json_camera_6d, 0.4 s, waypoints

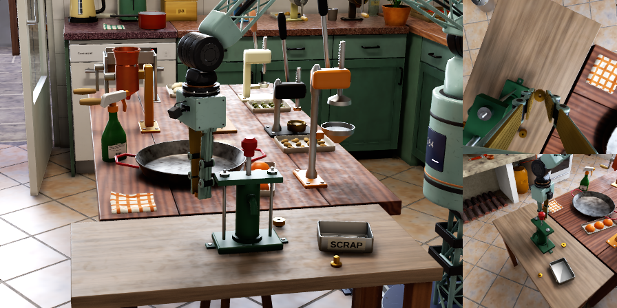R -75 81 1916, -1 95 31, -46 -28 84, 30. Camera 1562, 1 -95 -31
{"arm": {"position": [-0.075, 0.081, 1.916], "rotation": [-0.890, 0.134, -0.435, -0.455, -0.281, 0.845], "gripper": 0.030}}

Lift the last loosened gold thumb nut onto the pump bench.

{"arm": {"position": [-0.083, 0.152, 1.952], "rotation": [-0.970, 0.059, -0.235, -0.242, -0.306, 0.921], "gripper": 0.011}}
